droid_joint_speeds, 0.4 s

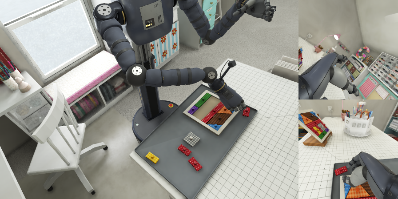R joints 64 7 -87 71 27 -48 104, 633 136 67, 8 54 -84, 99 -16 -1, 16, tips 15 25 124, 15 69 126, 7 44 74, -10 40 66, -21 39 60. L joints 17 21 18 127 74 -54 53, 510 222 433, 31 -95 5, -91 -31 -29, 96, tips 15 12 123, 21 -106 124, 4 -106 125, -13 -107 122, -28 -104 102. Torso joints 847. Camera 957 -444 794, -63 26 -74, 51 85 -14

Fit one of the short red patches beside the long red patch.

[-0.04, -0.43, 0.02, -0.48, -0.27, -0.31, 0.47, 0.83, 0.000, 0.000, 0.000, 0.000, 0.000, 0.000, 0.000, 0.000, 0.000, 0.000, 0.000, 0.000, 0.000, 0.000, 0.000, 0.00, 0.00, 0.00, 0.00, 0.00, 0.00, 0.00, 0.00, 0.000, 0.000, 0.000, 0.000, 0.000, 0.000, 0.000, 0.000, 0.000, 0.000, 0.000, 0.000, 0.000, 0.000, 0.000, 0.002]
